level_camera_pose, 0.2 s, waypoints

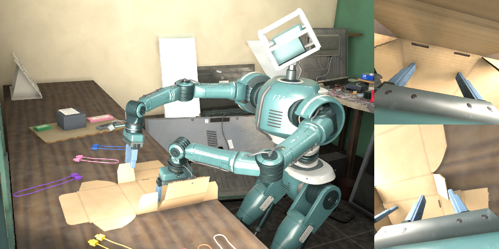R -198 633 1432, -9 99 -14, -42 9 90, 56. L -28 699 1297, -10 97 22, -92 0 -40, 100. Base. Camera 1516, 1 31 95, 100 -3 0
R451658608491599486458509590056 L493675574490597522408500460100 B500500500

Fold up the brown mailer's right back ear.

R454658599495598479459517590055 L493680574490597522408500460099
